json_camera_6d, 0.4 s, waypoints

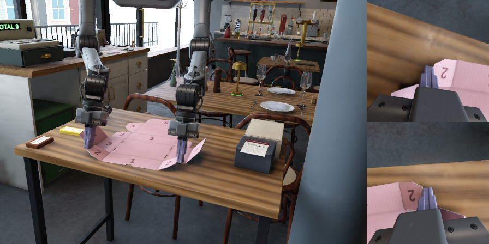R -330 81 1056, -13 99 1, -97 -12 20, 0. L -9 120 991, -12 99 0, -97 -12 19, 0. Camera 1305, 5 -94 -34
{"right": {"position": [-0.330, 0.081, 1.056], "rotation": [-0.195, -0.019, -0.981, -0.973, -0.125, 0.196], "gripper": 0.000}, "left": {"position": [-0.009, 0.120, 0.991], "rotation": [-0.193, -0.022, -0.981, -0.974, -0.119, 0.194], "gripper": 0.000}}

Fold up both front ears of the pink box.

{"right": {"position": [-0.290, 0.057, 1.039], "rotation": [-0.197, -0.016, -0.980, -0.977, -0.075, 0.198], "gripper": 0.000}, "left": {"position": [-0.045, 0.088, 0.988], "rotation": [-0.195, -0.014, -0.981, -0.964, -0.179, 0.195], "gripper": 0.000}}
